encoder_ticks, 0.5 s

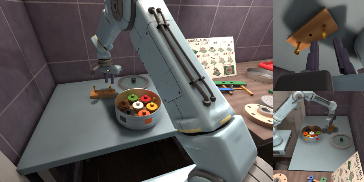R joints -19 42 -4 78 -16 70 29, 635 170 90, 0 1 -100, -56 -83 0, 25. Torso joints 478. Camera 17 188 402, 81 -24 -53, -28 -96 0
1837,2529,2004,2939,1868,2845,2378,25,478

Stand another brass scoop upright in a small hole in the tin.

1840,2541,2010,2955,1876,2811,2372,25,478
